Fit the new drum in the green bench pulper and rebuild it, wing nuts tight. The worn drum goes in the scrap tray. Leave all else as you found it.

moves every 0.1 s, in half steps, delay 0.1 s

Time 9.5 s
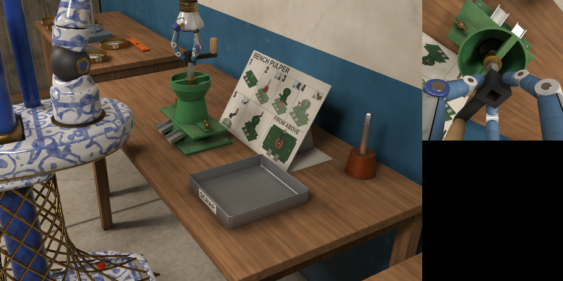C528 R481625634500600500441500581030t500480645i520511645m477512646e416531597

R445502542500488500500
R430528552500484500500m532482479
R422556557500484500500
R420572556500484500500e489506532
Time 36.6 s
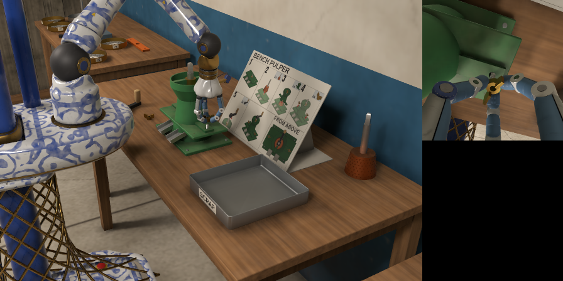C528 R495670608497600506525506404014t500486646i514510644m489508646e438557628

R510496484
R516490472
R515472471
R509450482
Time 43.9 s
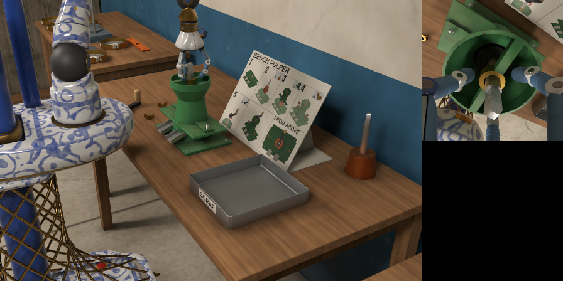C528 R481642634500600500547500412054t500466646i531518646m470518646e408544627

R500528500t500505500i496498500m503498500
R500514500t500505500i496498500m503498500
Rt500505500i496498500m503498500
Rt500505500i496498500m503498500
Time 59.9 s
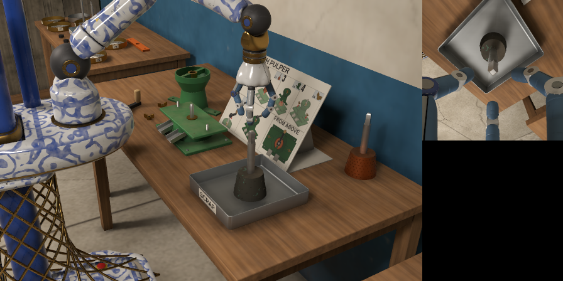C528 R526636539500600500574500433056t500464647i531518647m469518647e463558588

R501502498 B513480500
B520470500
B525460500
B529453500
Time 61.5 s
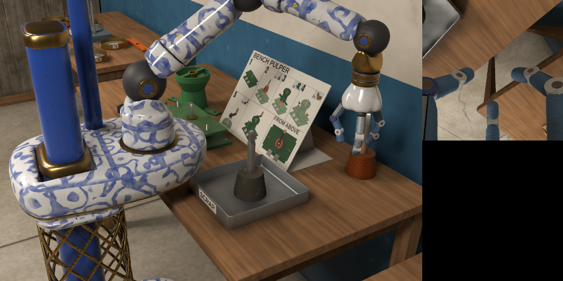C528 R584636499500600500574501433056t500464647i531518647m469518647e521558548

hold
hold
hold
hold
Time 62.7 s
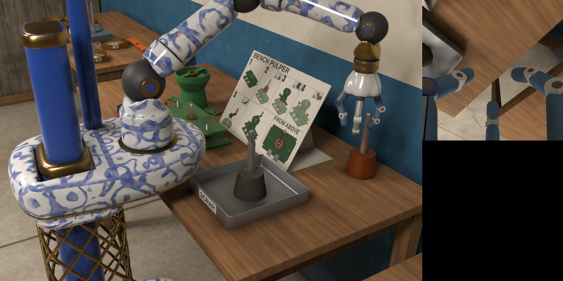C528 R593638527499600500564500423056t500464647i531518647m469518647e520562560

R539508621501516498500e507536545
R540508619501516498500e510540538
R535506608501514498500
R531506592501512498500
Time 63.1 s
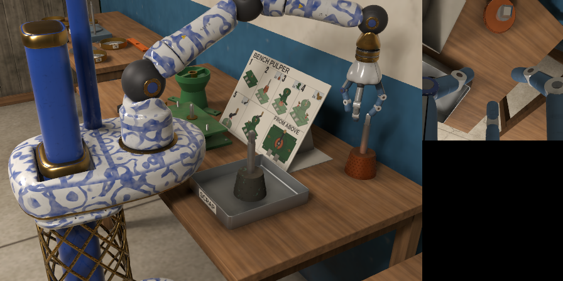C528 R601639553500600499555500416056t500464647i531518647m469518647e522570569

R522504568503508499500
R516504544502506501500
R508502520
hold
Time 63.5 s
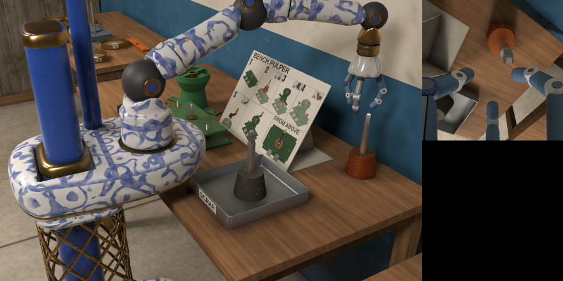C528 R606640566500600499550500413056t500464647i531518647m469518647e525576571

hold
hold
R514502503501490496500t500504500i497498500m503498500
R528506506501480492500t500506500i495497500m505497500
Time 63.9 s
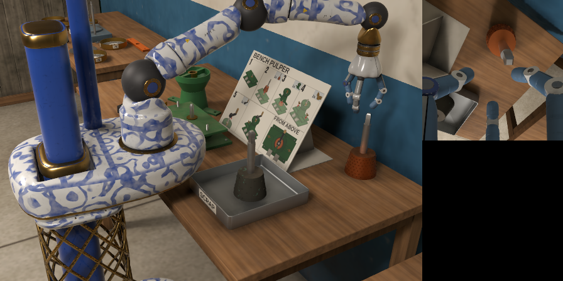C528 R606640566500600500550500413056t500464647i531518647m469518647e525577571

R536510507501472492500t500506500
R538514505501472492500t500506500i495497500m505497500
R526526503501480496500t500506500i495497500m505497500
R515540501500490500500t500506500m505497500
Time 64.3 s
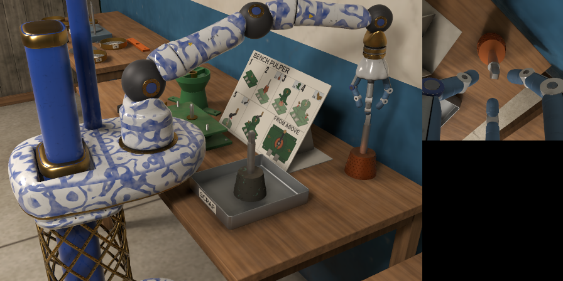C528 R614643567505600501566497425042t500472647i526515647m474515647e528581568

R506550502499496502500t500506500i495497500m505497500
R502556501499498504500t500506500i495497500m505497500
R500558500501500504500t500506500i495497500m505497500
R500556500501500504500t500506500i495497500m505497500
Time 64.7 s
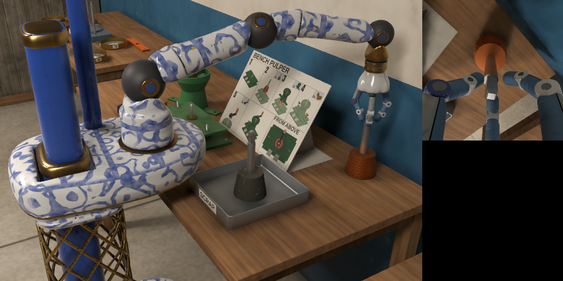C528 R615653568503600500568498427030t500478647i521512647m480512647e531587567

R500548500499500504500t500501500i495497500m505497500
R501538498t500500499i495497500m505497500
R501522498i495497500m505497500
Ri495497499m505497499
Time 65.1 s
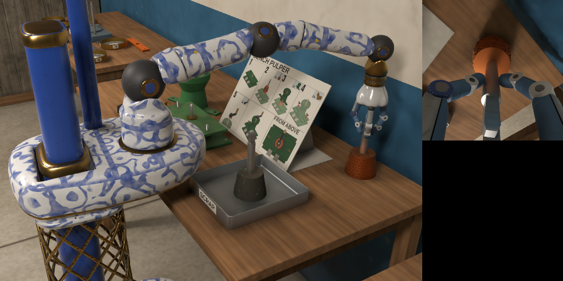C528 R615664568500600500568499427020t500480647i515509647m485508647e533593566

Rt500507497i493496496m507496496
Rt500517492i481489487m518489487
Rt500526486i471483477m529483477
Rt500528484i469481474m531482474
Rm530482475
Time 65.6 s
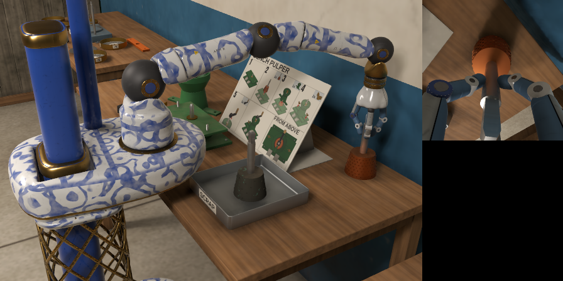C528 R615664568501600500568499427016t500481646i513508646m488507646e533594566

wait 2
Rm529481475
hold
R499494502
hold
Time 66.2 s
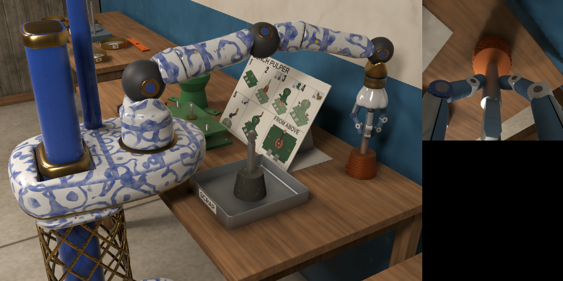C528 R615664568501600500568499427015t500483646i512509646m488508646e533594566

hold
hold
R498476499i471479474
R495454496
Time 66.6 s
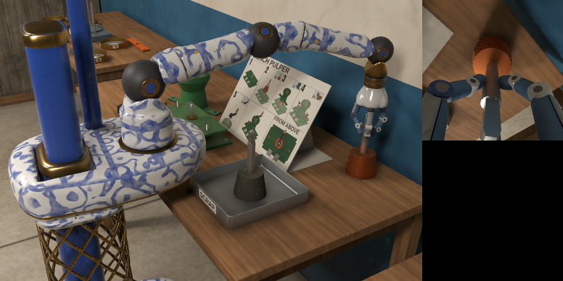C528 R615664568501600500568499427015t500482646i512509646m488508646e533594566

R484432486
R473414473e476440513
R457402465
R442404460499500502500
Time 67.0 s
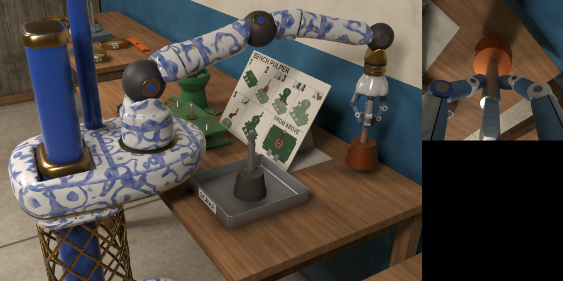C528 R612652565501600500568499427015t500482646i512508646m489507646e530585568

R419416458
R400428458
R388438462e408404524
R383446464e405414515
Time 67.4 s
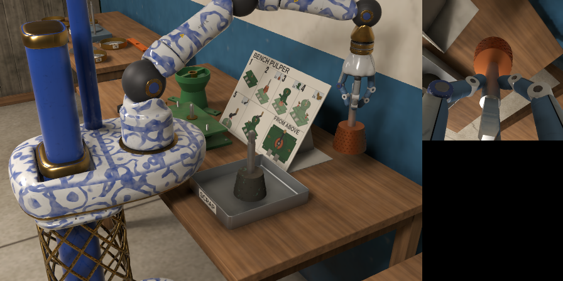C528 R596635556501600500568500427015t500482646i512508646m489507646e516564572

R383448464e404418501
R387450466e404426489
R404458472
R425466477i471478475m528480476
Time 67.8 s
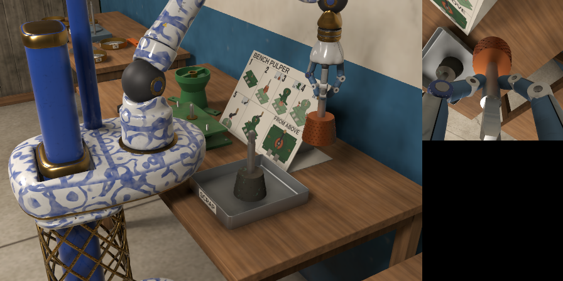C528 R572625549501600501568500427015t500482646i512508646m489507646e495546573

R454470486
R477472492
R492468497
R498464499
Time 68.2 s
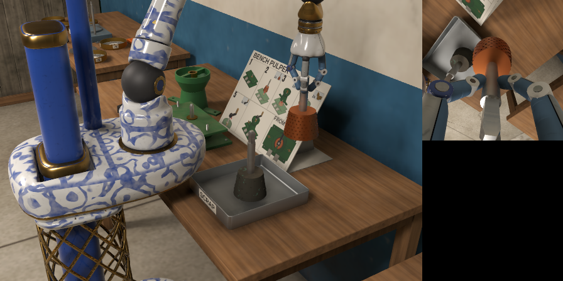C528 R561619546500600501568500427015t500482646i512508646m488507646e484539569

R500474500
hold
R500496500
hold
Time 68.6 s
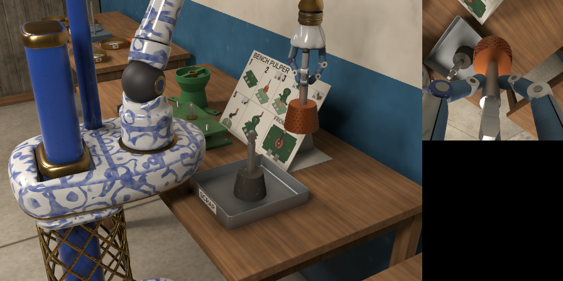C528 R560614546500600500568500427015t500482646i512508646m488507646e483538568

hold
hold
R500498500
hold
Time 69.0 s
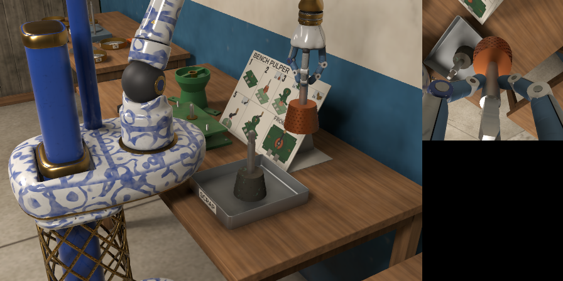C528 R560614546500600500568500427015t500482646i512508646m488507646e483538568

R498498499
hold
hold
R500496500
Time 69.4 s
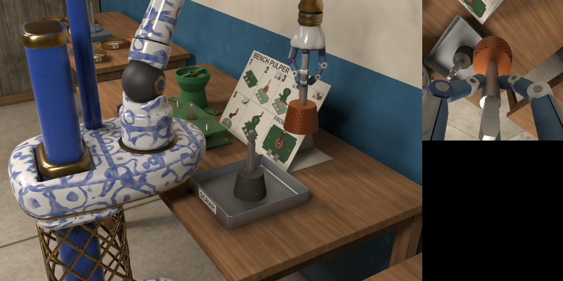C528 R560615546500600500568500427015t500482646i512508646m488507646e483538568

B499501500
B497505500
B494510500
Ri472477475m528481477 B490516500
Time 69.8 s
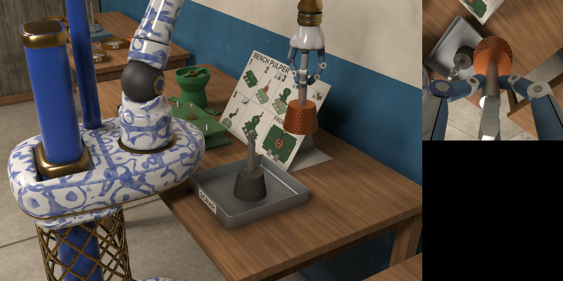C528 R559615546500600500568500427015t500482646i512508646m488507646e483538568

B487521500
B484525500
B482529500
B480532500
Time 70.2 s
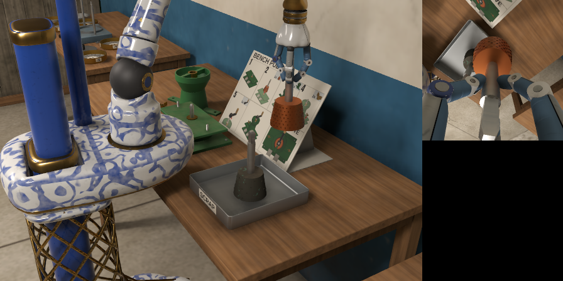C528 R550615553500600500568500427015t500482646i513507646m489507646e475538574

B478535500
B476537500
B476539499
B475540499
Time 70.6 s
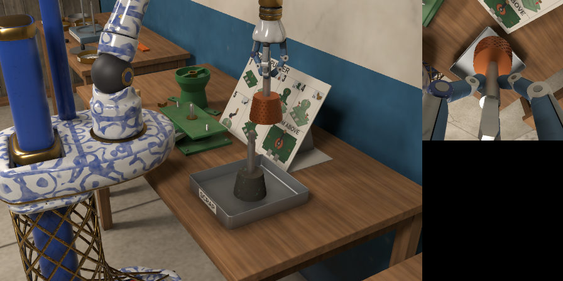C528 R535615563500600500568500427015t500482646i513507646m489507646e461538584

Rm527481478 B476539500
B476537500
B478535500
B479533500
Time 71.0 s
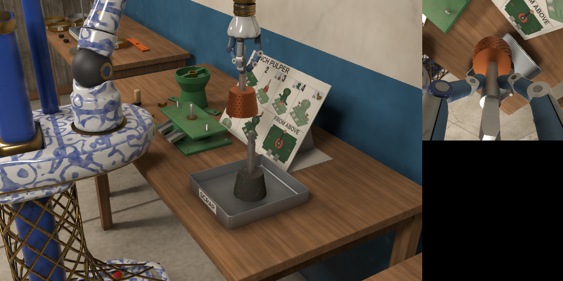C528 R520615574500600500568500427015t500482646i513507646m489507646e445538595

B481530500
B483527500
B486522500
B489517500
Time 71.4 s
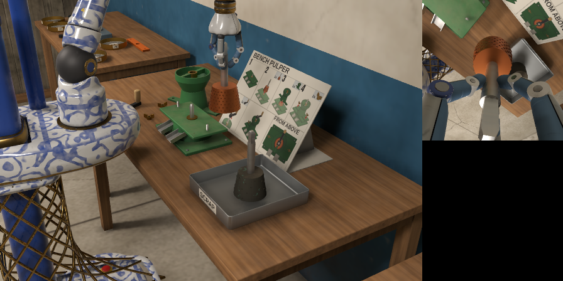C528 R507615583500600500568500427015t500482646i513507646m489507646e432538604

B493512500
B496507500
hold
hold
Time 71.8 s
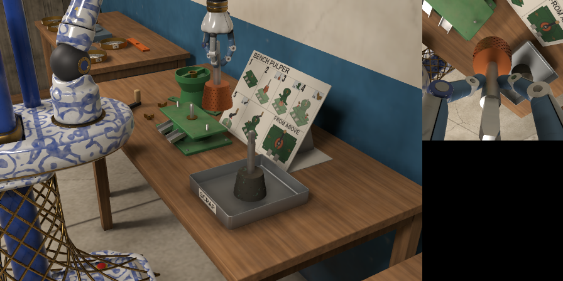C528 R503615586500600500568500427015t500482646i513507646m489507646e427538608

Rm526480478
hold
hold
R493498513500504500500
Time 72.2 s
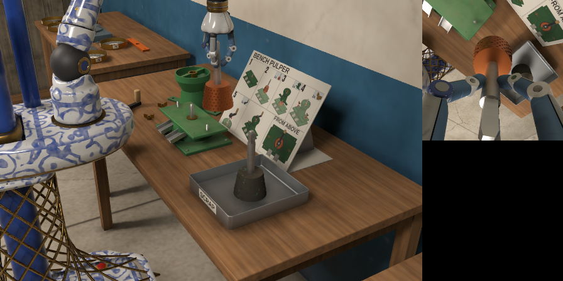C528 R503615586500600500568500427015t500482646i513507646m488507646e427538608

R485502529500510500500
R475506551500516500500
R467508567500520500500
R461512584500526500500
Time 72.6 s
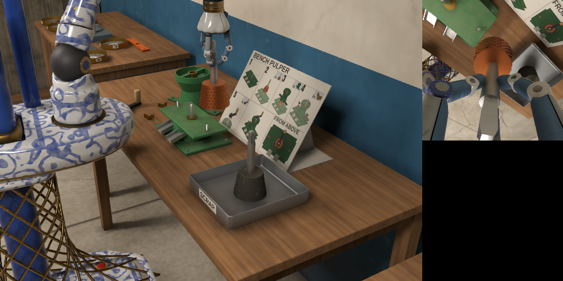C528 R500617593500600500561500421015t500482646i513507646m488507646e423538610

R455516596500532500500e451508542
R453518602500532500500
R453518602500532500500
R455516596500532500500
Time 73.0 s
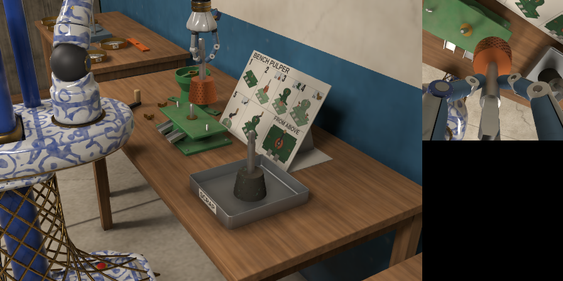C528 R490621614500600500542500409015t500482646i513507646m488507646e413539618

R457516591502530501500
R465524573502522501500t500528483i473477475m525481479
R476532549500516500500
R489532526500510500500
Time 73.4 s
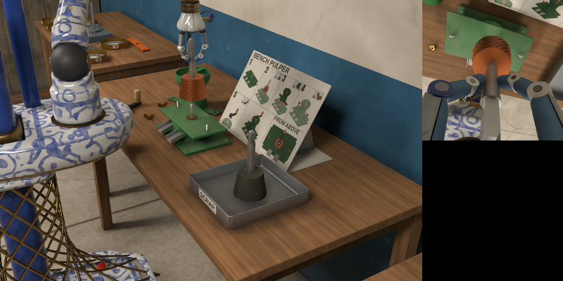C528 R483625630500600500525500403015t500482646i513507646m488507646e404543626

R494526511e498512516
R499512502
R501502498
hold
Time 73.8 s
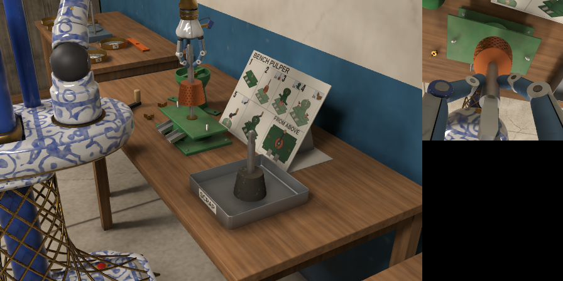C528 R481631634500600500521500402015t500482646i513507646m488507646e403546630

hold
hold
hold
R499506502
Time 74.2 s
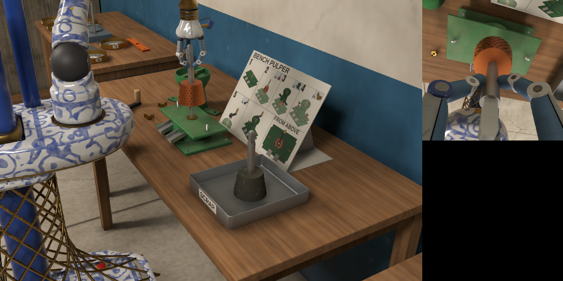C528 R481632634500600500521500402015t500482646i513507646m488507646e404546630

R499516504
R499520502500502500500
R500520500
R499524497
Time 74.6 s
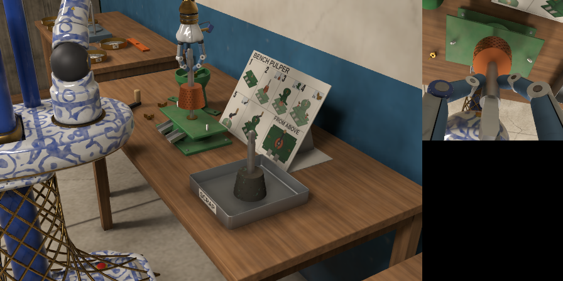C528 R481636634500600500520500402015t500482646i513507646m488507646e404547631

R498528499
R500532500
R500534500
R501530498
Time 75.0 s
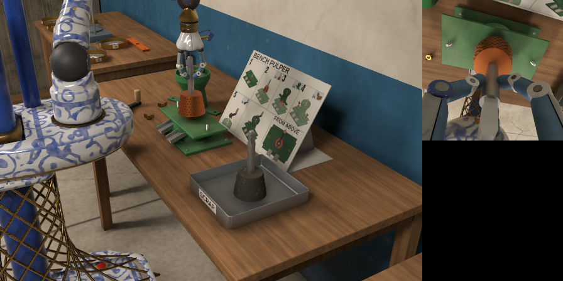C528 R481643634500600500520500402015t500482646i513507646m488507646e406549633

R498522499
R500514500m524481480
hold
R499500502
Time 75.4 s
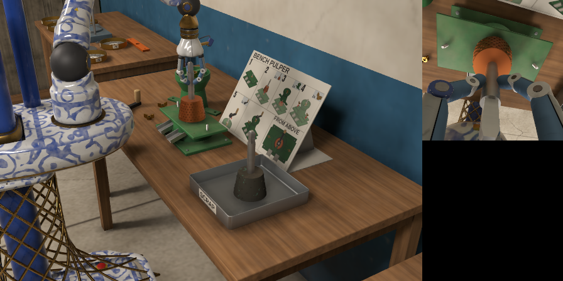C528 R481647634500600500520500402015t500482646i513507646m488507646e407550634

hold
R499504502t500522488i479481483m519486486
Rt500508497i492493496m507494497
R499506502t500499500i501500500m499500500
Rt500499500i501500500m499500500
R499502502t500498500i501500500m499500500
R500484500t500498500i501500500m499500500
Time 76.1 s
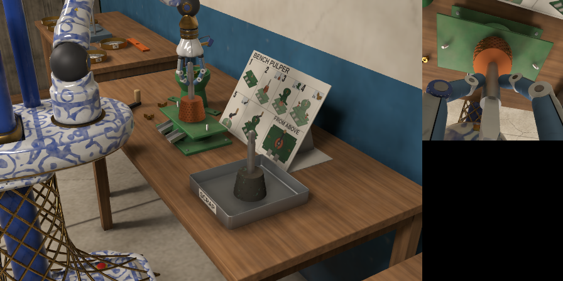C528 R481647634500600500520500402018t500481647i514509646m487508646e407550634

R500464500t500494500i506503500m494503500
R499436502t500489500i512506499m487507499e480484484
R501416503t500485500i518510499m481511499e476480479
R501416503500498500500t500485500i516509500m483510500e481480476
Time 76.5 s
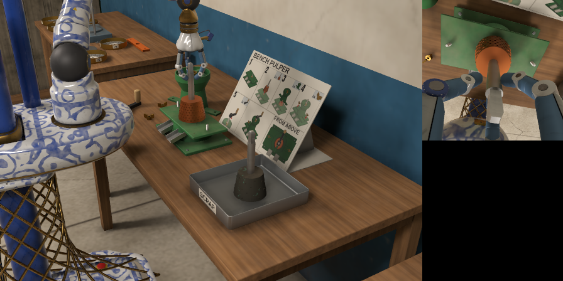C528 R481640634500600500520500402031t500474647i520512646m481511646e405548632

R499428508t500491500i510506500m490506500
R498456529500492500500
R500482553500484500500i501501500
R499512578499478502500
